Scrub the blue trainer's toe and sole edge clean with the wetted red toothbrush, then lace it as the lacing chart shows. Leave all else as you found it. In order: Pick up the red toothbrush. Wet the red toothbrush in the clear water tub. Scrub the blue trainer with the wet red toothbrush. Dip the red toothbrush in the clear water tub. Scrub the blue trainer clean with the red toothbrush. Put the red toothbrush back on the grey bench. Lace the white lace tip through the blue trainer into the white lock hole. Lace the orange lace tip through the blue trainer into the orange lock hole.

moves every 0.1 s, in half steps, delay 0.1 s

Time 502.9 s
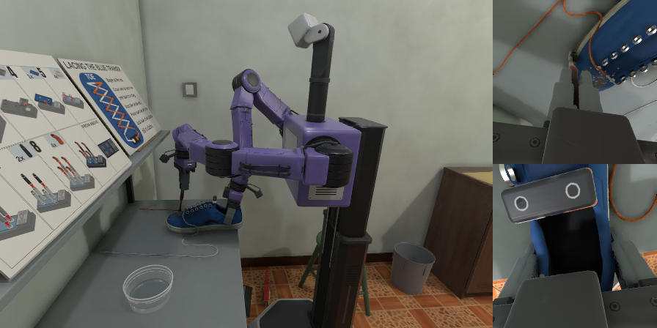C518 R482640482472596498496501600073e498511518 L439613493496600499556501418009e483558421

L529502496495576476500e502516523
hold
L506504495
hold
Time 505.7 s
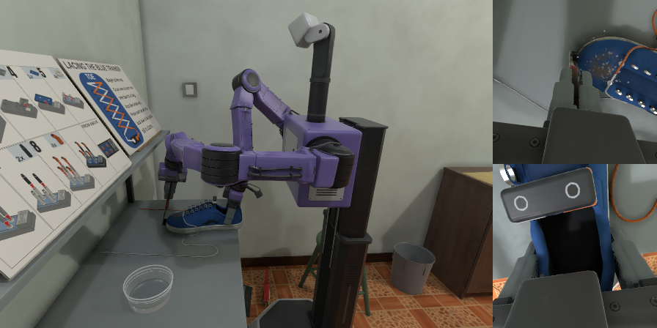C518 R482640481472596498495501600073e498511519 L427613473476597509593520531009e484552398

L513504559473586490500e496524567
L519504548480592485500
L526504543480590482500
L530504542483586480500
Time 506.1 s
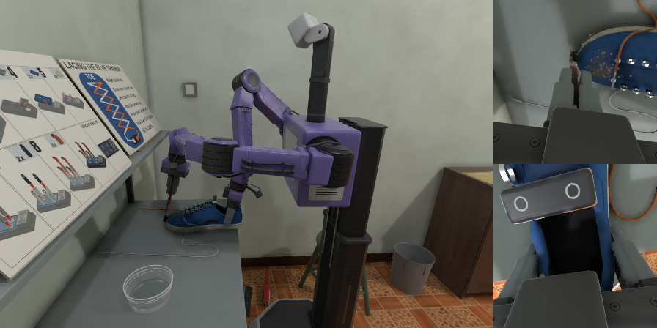C518 R482640482472596499498501600073e498511518 L428613483479598499597521485009e482554412

L535504539485578476500e503518545
L537504535489568474500e502520548
L544502530492562471500e504520536
L545502525496556471500e503516532
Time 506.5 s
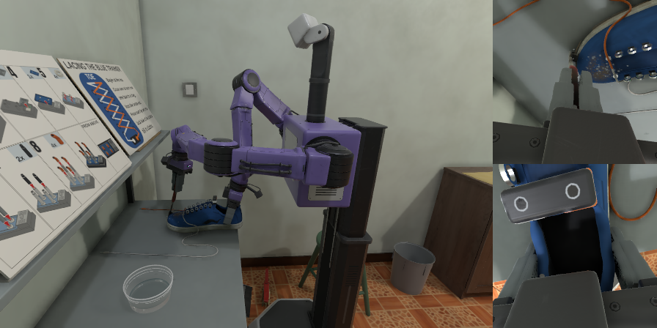C518 R482640482473596499498501600073e498511518 L432613489485599498580510441009e483556418

L550502518499552468500e502516520
L550502511499556468500e503516515
L552502504497580468500e502520520
L549502499496602471500e504524522
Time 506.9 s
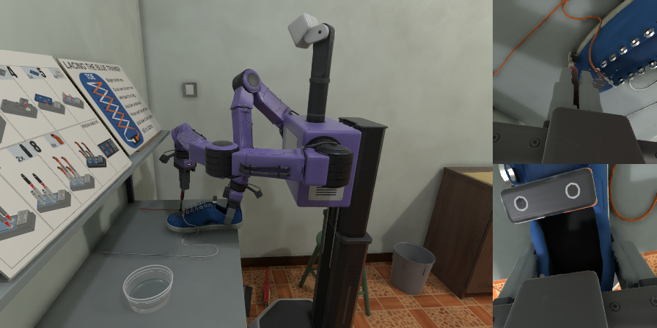C518 R482640482472596498496501600073e498511518 L439613493499600500558501418009e483559421

L525504497494578482500
L491504494493532497500
L467504492491486511500
L453506487490464520500
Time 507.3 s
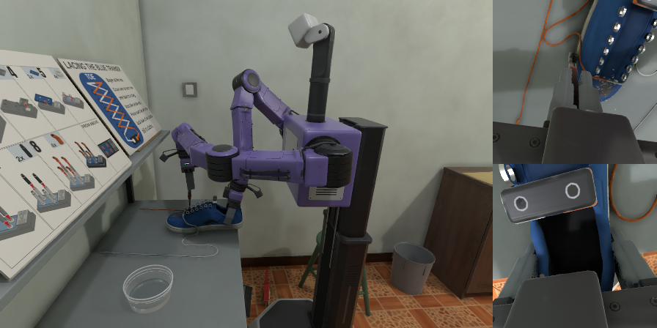C518 R482640482472596498496501600073e498511518 L445613494509600499518497402009e483562423

L451504483490452524500
L453504479491448526500
L457504474495444523500e497486485
L462504471500440520500e496492478
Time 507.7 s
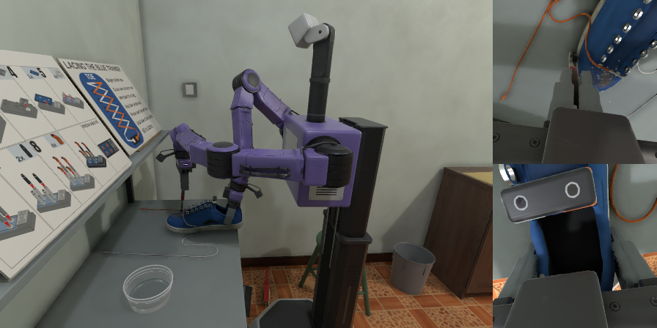C518 R482640482472596498495501600073e498511518 L438614492498600497541498409009e483560423

L464502467506434518500e495492469
L467500467509426516500e497490465
L473500465512418513500e498486462
L474500464518412512500e499486454
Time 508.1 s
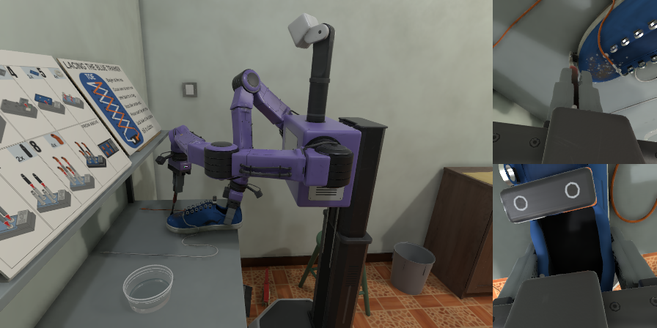C518 R482640482472596498494501600073e498511518 L432614487488599498571507430009e482558417

L480500458522406506500e500484448
L485498454524406503500e502482447
L492500451529410499500e505490432
L501500450532416497500e510496421
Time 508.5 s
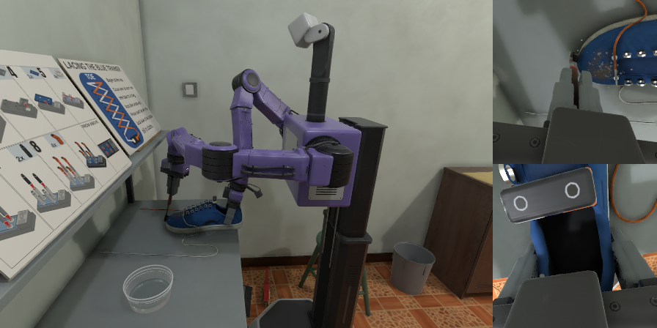C518 R482640482472596498494501600073e498511518 L428613481481598503596519478009e482556408

L505500449535422494500
L507502455533430494500
L504504495507464493500
L499504540477504492500
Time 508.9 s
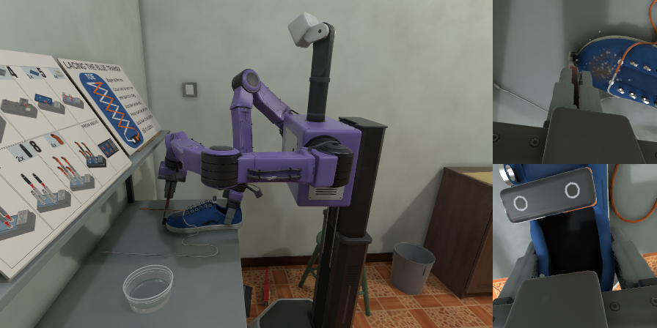C518 R482640482472596498494501600073e498511518 L428613473474596514594521527009e485555393

L499504567463544492500e481496614
L506504570465570493500e488508600
L514504557473586490500e494522571
L519504548478592486500e498520556
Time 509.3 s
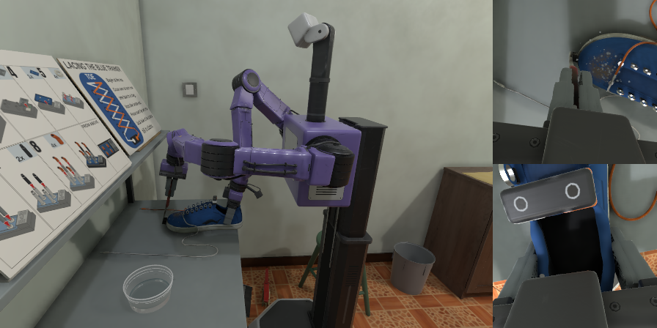C518 R482640482473596499498501600073e498511518 L427613479477597501597523512009e483553407

L524504544482590481500e501518549
L530504542482586478500e502518548
L535504542486578478500
L537504535487568475500
